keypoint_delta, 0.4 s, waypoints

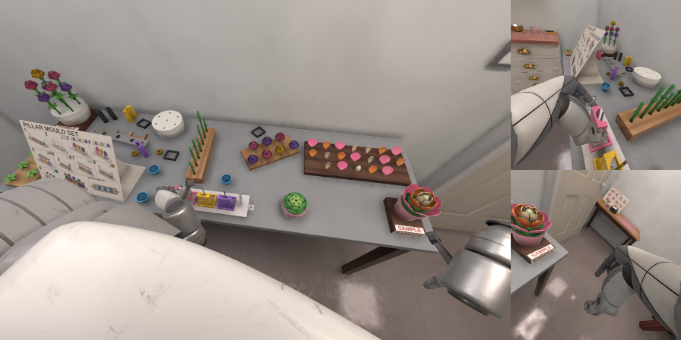R 465 583 57, 0 100 0, 100 0 4, 36, tips 13 15 134, 16 86 136, 7 47 80, -11 43 71. L -277 670 368, 11 76 64, 98 0 -18, 28, tips 13 -18 134, 16 -76 135, 7 -48 68, -11 -46 60. Base. Head 28 56. Camera 784, 0 83 56, 100 0 0

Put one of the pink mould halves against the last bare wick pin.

R500500500t500499500i500501500m500500500r500500500 L499516500486501502516501496t500487498i501513497m500500500r500500500 B500500500
